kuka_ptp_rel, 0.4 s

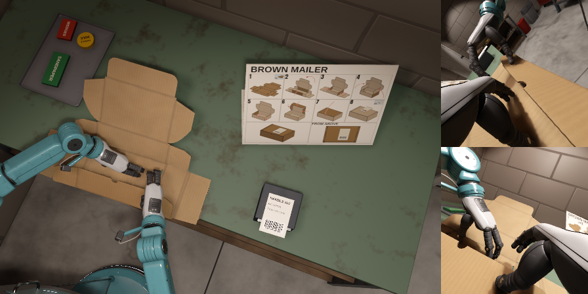R joints 10 13 -29 112 2 -42 37, 494 -46 883, 37 44 -82, 90 5 43, 62, tips 17 9 125, 21 85 126, 4 86 125. L joints 54 19 -54 68 76 -66 -65, 531 61 835, 13 -1 -99, 4 100 -1, 94, tips 14 8 124, 20 -102 125, 2 -101 125. Torso joints 328. Base. Camera 325 -338 2173, 27 10 -96, 36 -93 0

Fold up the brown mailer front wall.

R: PTP_REL {A1 -10.06, A2 9.11, A3 0.15, A4 11.36, A5 0.60, A6 9.17, A7 -1.81}
R: GRIP(56.1)
R: SET_thumb({thumb_x -2.1, thumb_y -1.5, thumb_z -0.8})
L: PTP_REL {A1 -0.16, A2 0.19, A3 -0.03, A4 0.52, A5 -0.14, A6 0.05, A7 0.30}
L: GRIP(91.0)
